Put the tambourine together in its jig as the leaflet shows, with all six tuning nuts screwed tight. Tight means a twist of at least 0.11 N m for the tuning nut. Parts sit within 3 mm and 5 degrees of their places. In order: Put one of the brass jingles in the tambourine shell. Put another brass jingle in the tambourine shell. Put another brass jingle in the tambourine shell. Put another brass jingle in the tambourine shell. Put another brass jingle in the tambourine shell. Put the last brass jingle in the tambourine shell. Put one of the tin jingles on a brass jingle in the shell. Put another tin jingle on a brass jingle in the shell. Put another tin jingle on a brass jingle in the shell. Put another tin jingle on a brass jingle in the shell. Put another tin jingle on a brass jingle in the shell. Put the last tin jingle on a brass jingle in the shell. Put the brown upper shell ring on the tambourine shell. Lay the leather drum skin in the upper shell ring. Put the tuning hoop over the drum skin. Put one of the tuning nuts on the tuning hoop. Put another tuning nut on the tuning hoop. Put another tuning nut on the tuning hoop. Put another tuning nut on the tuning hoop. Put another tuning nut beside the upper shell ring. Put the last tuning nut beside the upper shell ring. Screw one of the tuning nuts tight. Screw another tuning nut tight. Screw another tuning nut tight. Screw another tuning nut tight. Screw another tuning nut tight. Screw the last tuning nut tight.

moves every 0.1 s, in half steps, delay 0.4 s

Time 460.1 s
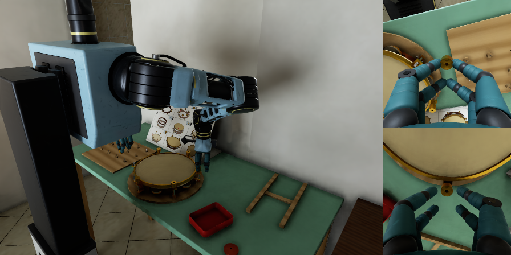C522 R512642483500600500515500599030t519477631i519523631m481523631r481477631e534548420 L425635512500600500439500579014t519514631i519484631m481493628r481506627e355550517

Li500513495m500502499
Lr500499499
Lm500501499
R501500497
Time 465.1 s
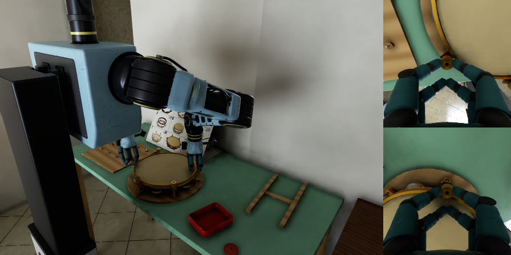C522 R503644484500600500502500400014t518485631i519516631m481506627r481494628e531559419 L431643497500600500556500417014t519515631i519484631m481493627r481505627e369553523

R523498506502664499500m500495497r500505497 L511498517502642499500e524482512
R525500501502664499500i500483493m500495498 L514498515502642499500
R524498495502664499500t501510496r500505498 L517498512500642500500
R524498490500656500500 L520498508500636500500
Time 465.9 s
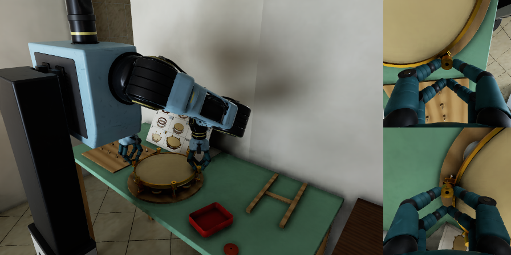C522 R509644488500600500401500515015t518485631i519516631m481506628r481494628e528565418 L432644503500600500421500439014t519515631i519484631m481493627r481505627e372547526

hold
hold
R499498498500498500500t500508497i500487495m500496498r500504498 L500498496500498500500t500492497i500513495m500504498r500497498
R497498499500488500500t500503499i500495498m500499499r500501499 L498498496500488500500t500497499i500504498m500501499r500499499
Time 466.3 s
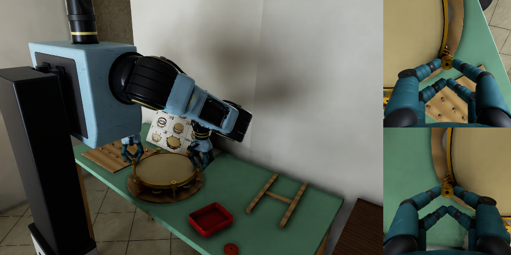C522 R511644487500600500420500561015t519485631i519516631m481506628r481494628e528567416 L434643504500600500402500478014t519515631i519484631m481493627r481505627e375546527

R491498500500448500500t500499500i500501500m500501500r500499500 L492498493500448500500t500501500i500499500m500499500r500501500
R484498504500402500500t500497500i500503500m500503500r500497500 L486498489500404500500t500503500i500497500m500497500r500503500
R479498502500364500500t500495500i500505500m500505500r500495500 L481498485500368500500t500505500i500495500m500495501r500505501
R476498501500344500500 L482500482500350500500
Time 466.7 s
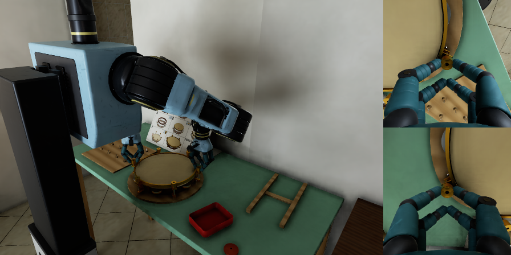C522 R511644487500600500421500561015t519485631i519516631m481506628r481494628e528567416 L434643504500600500402500479014t519515631i519484631m481493627r481505627e375546527

R473500496500338500500t500498500m500506501r500494501 L485500479500342500500m500497500r500503500e481514489
R476498492500336500500i500501500m500507502r500493502 L489500474501340502500i500499500m500496501r500506501
R477500485500336500500m500507503r500493503 L494498474501338502500m500494502r500508502
R481500480500336500500m500506502r500494502 L499498471500338500500i500501500m500494503r500508503
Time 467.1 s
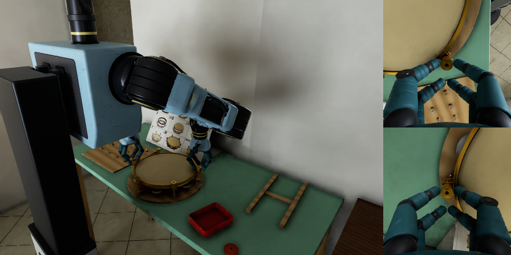C522 R509643488500600500401500517022t519481631i519519631m481510628r481490628e528565417 L432643503500600500423500436022t519519631i519480631m481489628r481509628e372547526

R486500476500334500500 L504498473500338500500m500495502r500506502
R491498473500334500500m500503501r500497501 L509500473500338500500m500496501r500504501
R495498471500334500500 L515500477500340500500e511526495
R501498470498336501500 L519500479500340500500
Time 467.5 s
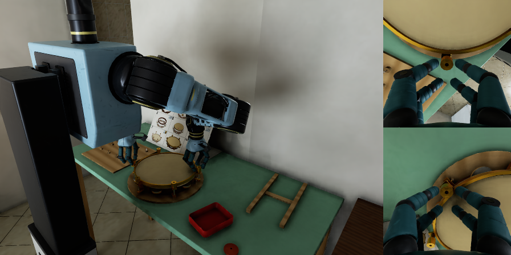C522 R505644487500600500423500436025t519480631i519521631m481517630r481483630e528563419 L430643499500600500497500400025t519520631i519479631m481484629r481515629e370550525

R508498471498336501500e518470495 L521498485500340500500
R512498474498336501500 L524498490500338500500
R518498478500334500500 L525498496500338500500
R520500481500334500500 L525498501500338500500
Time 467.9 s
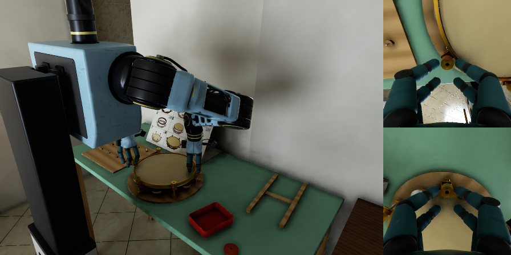C522 R503644484501600501500501400025t519480631i519521631m481520631r481480631e531559418 L432644496500600500573500432025t519521631i519480631m481480631r481520631e369553523

R522500486498334501500 L525498505500338500500
R525498492498334501500 L522498509501340502500e508522494
R526498498498336501500 L519500515501340502500e505520493
R526498503501336502500 L514500520500340500500e501516493
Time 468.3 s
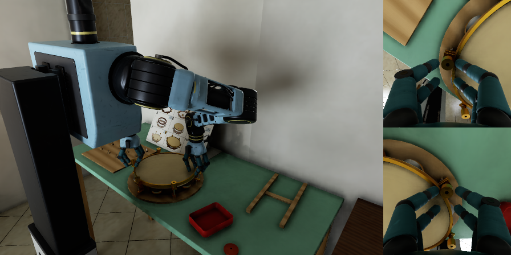C522 R505643480500600500577500436025t519480631i519521631m481520631r481480631e534555418 L435643495500600500599500511025t519521631i519480631m481480631r481520631e371557522

R524500508500336500500 L508500521500338500500e493514490
R522498512500334500500 L503500523500338500500e490512489
R515498517500334500500 L497498521500338500500
R512498519500342500500 L495498521500346500500
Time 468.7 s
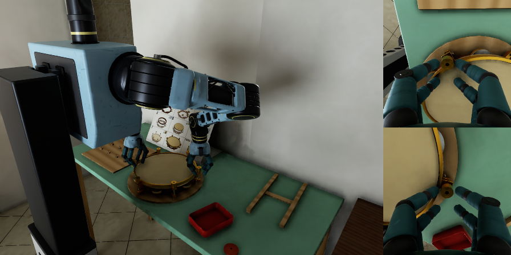C522 R509643479500600500598500518025t519480631i519521631m481520631r481480631e535552417 L439643497500600500558500582025t519521631i519480631m481480631r481520631e372561521

R507498514500382500500 L494498514500386500500
R505498509 L496500509
hold
L499500498500490500500
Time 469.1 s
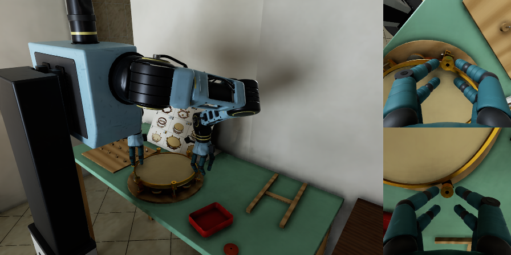C522 R512644481500600500549500587025t519480631i519521631m481520631r481480631e535550419 L439643500500600500476500597025t519521631i519480631m481480631r481520631e370563519

hold
hold
hold
Rt500505500i500494500m500495500r500505500 Lt500495500i500505500m500504501r500496501
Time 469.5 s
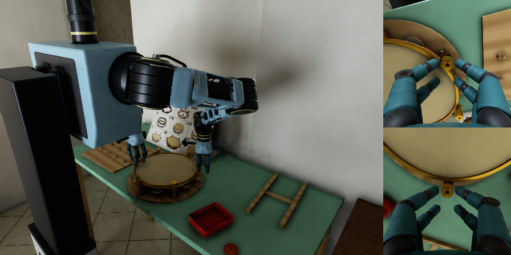C522 R513643483500600500511500599025t519480631i519521631m481520631r481480631e534549421 L439643502500600500441500581025t519521631i519480631m481480631r481520631e368564518

R499498498500502500500 L500498500502502499500
Rt500505500m500495500r500505500 L500498500502504499500t500495500i500505500m500504500r500496500
R498498496500512500500t500501499i500498499m500498499r500502499 L501498497500512500500t500501500i500505500m500505500r500495500
R497500490500552500500t500508496i500487494m500488495r500512495 L504498489500550500500t500492497i500512495m500511496r500489496
R494500483500598500500t499516493i500476488m500478489r500522489 L507500483500596500500t500485493i500524489m500522490r500478490
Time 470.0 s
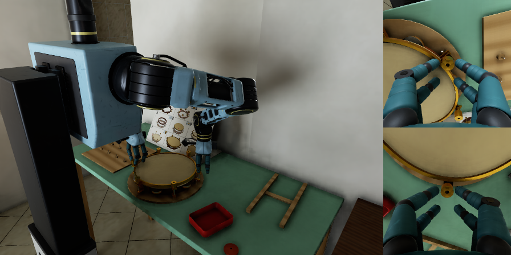C522 R513643483500600500511500599024t519480631i519520631m481520631r481480631e534549421 L439644502500600500440500580023t519520631i519480631m481480631r481520631e368564518

R489500479500636500500t500520491i500470484m500473485r500527485 L504500478502632499500t500480490i500529484m500526485r500475485
R485498479502654499500m500480488r500520488 L503498474502650499500t500482492i500526486m500518490r500482490e521488514
R481498480502662499500t500520491i500471485m500481489r500519489 L497498472502658499500
R477498485500664500500m500482489 L493498472500660500500i500527486
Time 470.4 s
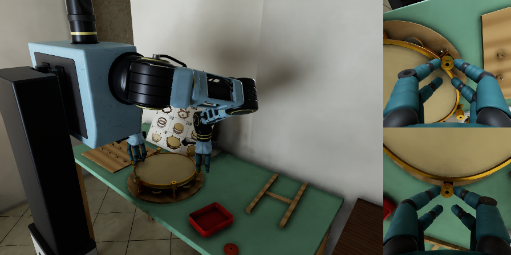C522 R512643483500600500518500598017t519483631i519517631m481514630r481486630e534549421 L439643502500600500446500584017t519517631i519484632m481486631r481514631e368564518

R475498490500666500500i500472485r500518489 L487498475500660500500
R473498496500666500500t500519492m500482490r500518490 L483498479500660500500
R474498502502666499500e492518502 L478498484500660500500
R476498505502666499500t501518492i500473485m500483490r500517490e491516505 L476498488502662499500
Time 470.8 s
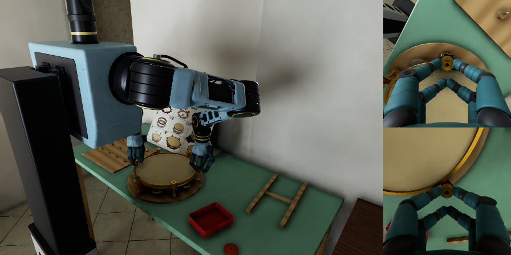C522 R511644480500600500580500560013t519485630i519514630m481505627r481495627e535551418 L439644499501600500516500599013t519515630i519485631m481494627r481505627e371563520

R479498511502666499500t501517492i500473486m500484491r500516491 L474498493502662499500
R481498516500666500500t501517493i499474487m500485491r500515491 L474498497502662499500e496470511
R486498521500666500500 L475498504500660500500
R491498522500666500500t500516493i499475488m500486492r500514492 L477498507500660500500
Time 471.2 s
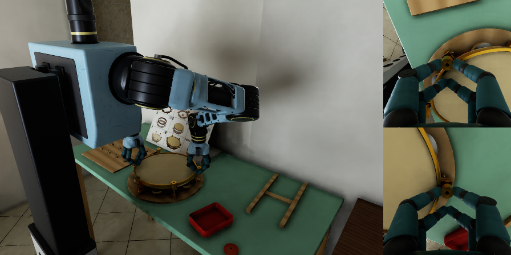C522 R507644479500600499597500477013t518485630i519515630m481505627r481495627e534553417 L437644495500600500584500554013t519515630i519485631m481495627r481505627e371560521

R498498523502666499500 L479498513500660500500
R503498523502666499500t500515494i499476488m500487493 L483498515502662499500
R508498521502666499500i499476488r500513493 L488498520502662499500
R512498519502664499500t500514494i499476488 L493498521502662499500e505474511
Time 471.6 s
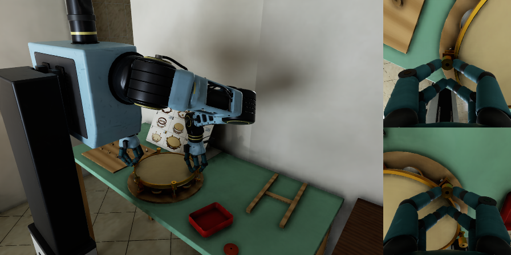C522 R504644482500600500545500411013t519485630i519515631m481505627r481495627e532556418 L434644495501600500596499471013t519515630i519485631m481495627r481505627e370556523

R517498516499664498500 L497498521500660500500
R522500512500664500500i499477489m500488493r500512493 L503498523500660500500
R523498506500666500500 L508498521500660500500
R525498501502666499500 L513498518502662499500
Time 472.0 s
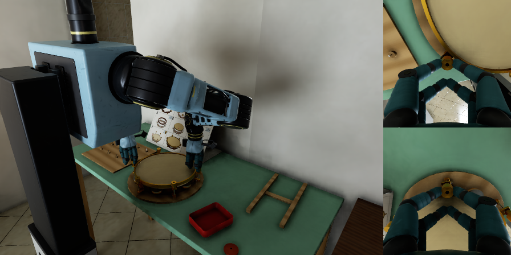C522 R504644486500600500460500408013t519486630i519515631m481505627r481495627e530560419 L431644498500600500541500409013t519515630i519485631m481495627r481505627e369552524

R524498495499666498500 L516498514502662499500
R522498491499658498500 L519498511502654499500e534484514
R518498491500618500500e502508490 L516498505500614500500e530484512
Ri499477489 L510498502500568500500
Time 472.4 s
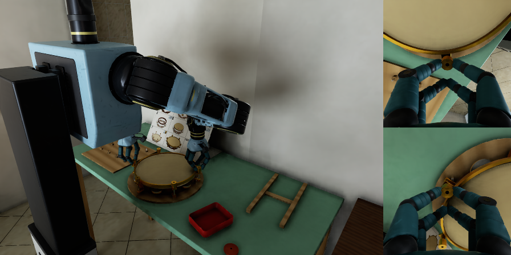C522 R507644488500600500404500472014t518485630i519515631m481505627r481495627e528563419 L431644501500600499459500409013t519515630i519485631m481495627r481505627e370549525

Ri499477489
Ri499477489
Ri499477489
Ri498477488 L499498498
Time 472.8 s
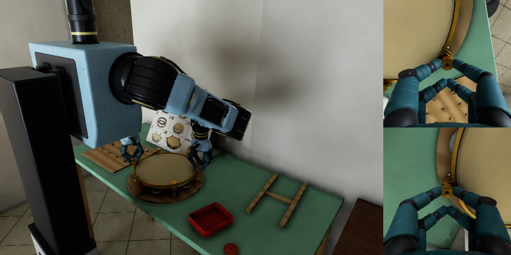C522 R510644488500600499414500551013t518485630i519515631m481505627r481495627e528566416 L433644504500600500406500466013t519515630i519485631m481495627r481505627e374546527

Ri498477488 Lt500484494i501526486m500515492r500485492
Rt500511496i499482492m500491495r500509495 Lt500488495i500520490m500511494r500489494
R499498498500498500500t500504499i500494498m500497499r500503499 L499498498500498500500t500496498i500507497m500504498r500496498
R497498499500488500500t500499500i500501500m500501500r500499500 L496498497500488500500t500501500i500499500m500499500r500501500
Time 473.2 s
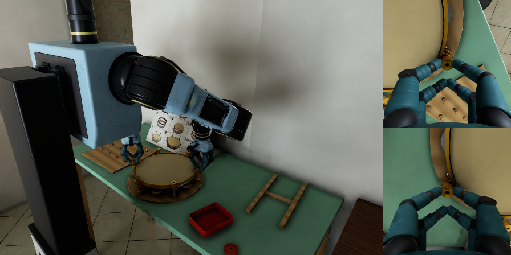C522 R511644487500600500421500562013t518485630i519515631m481505627r481495627e528566416 L434644504500600500402500478013t519515630i519485631m481494627r481505627e375546528

R492498502500448500500t500497500i500503500m500503500r500497500 L493498495500450500500t500503500i500497500m500497500r500503500
R484500504500404500500t500496500i500504500m500504500r500496500 L487498491500408500500t500504500i500497500m500496500r500504500
R479500504500368500500 L482498487500374500500
R475500499500348500500 L482498482500356500500m500498500r500502500
R476498497500342500500m500505501r500495501 L485500479500350500500t500499500i500498500m500495501r500505501
R475498490500338500500m500507502r500493502 L487500475500348500500t500500501m500493503r500508503
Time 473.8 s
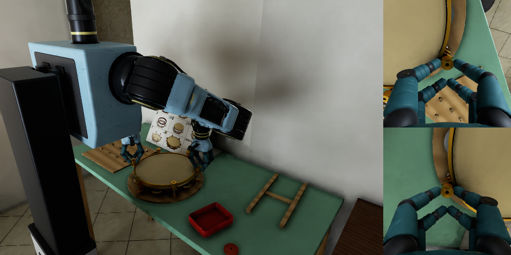C522 R510644488500600500414500551019t518483631i519518631m481508628r481492628e528566416 L433644504500600500406500467018t519517630i519483631m481492627r481508628e375546527

R477498485500338500500t500499500m500508503r500492503 L492500475500346500500m500492503r500508503e494516492
R479498481501338502500m500507502r500493502 L498498474500346500500t500501501m500493503r500507503
R484500477500338500500m500505502r500495502 L503498474500346500500
R489498474500338500500 L507498474498346501500m500497501r500503501
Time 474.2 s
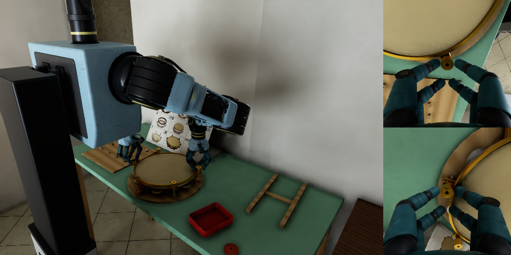C522 R507644488500600500403500476023t518480631i519520631m481512628r481488628e528563419 L431644502500600500453500412022t519519630i519481631m481488628r481511628e371548525

R495500471500338500500 L512500476500346500500t500501500
R499498471500338500500 L516498478500346500500
R506500472498338501500 L521498483500346500500m500499500r500501500
R510498475498338501500 L522498486500346500500
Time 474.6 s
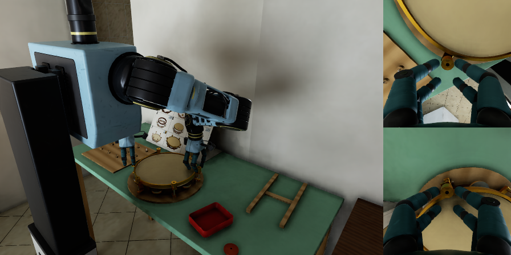C522 R504644486500600500455500411024t518480631i519520631m481519631r481481631e530561419 L430644498500600500532500405024t519520631i519480631m481481631r481519631e369551524

R515498477498338501500 L523500493500346500500e515524495
R520498481501338502500 L523500497500346500500
R523500484500338500500 L524500503500348500500
R524500490500338500500 L521498507500348500500
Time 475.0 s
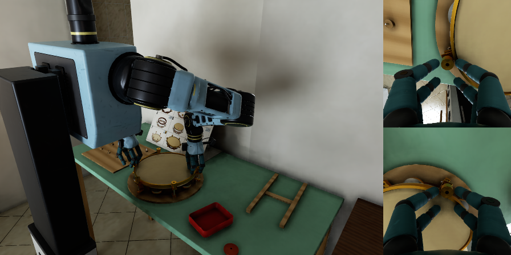C522 R504644482500600500538500407024t518480631i519520631m481520631r481480631e532558418 L433643495500600500591500458025t519521631i519480631m481480631r481520631e370555523

R524498495500338500500 L519498511500348500500
R525498501500338500500 L516498514500346500500
R523498506498338501500 L513500516500346500500e500516491
R522500512500338500500 L510500520500346500500
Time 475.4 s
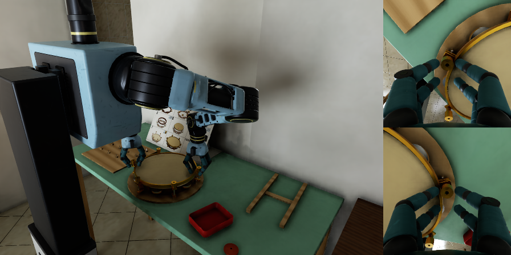C522 R506644479500600500595500468024t518480631i519520631m481520631r481480631e534554417 L437644495500600500593500537025t519521631i519480631m481480631r481520631e371559522

R519498515500338500500 L504500521500346500500
R513498518500346500500 L500498522500354500500
R509498513500384500500 L496498515500392500500
L497498508500436500500
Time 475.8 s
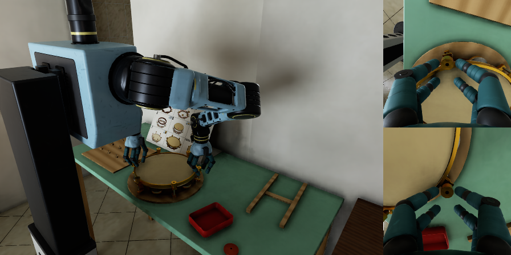C522 R510644480500600500586500551024t518480631i519520631m481520631r481480631e535551417 L439643498500600500537500593025t519521631i519480631m481480631r481520631e371562520

hold
hold
hold
L499500498
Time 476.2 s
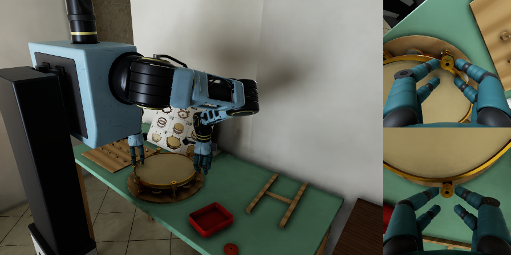C522 R512644482500600500528500596024t518480631i519520631m481520631r481480631e534550420 L439643501500600500467500595025t519521631i519480631m481480631r481520631e369564519

Rt500504500i500496500m500495500r500505500 Lt500495500i500505500m500505500r500495500
hold
R499498498500502500500i500496500m500495500r500505500 L499498498500502500500t500495500m500505500r500495500
Rt500504500i500495500m500496500r500504500 L501498497500504500500r500498500
R498498496500512500500t500503499i500494498m500494498r500506498 L500498496500512500500t500492497i500512496m500511496r500489496
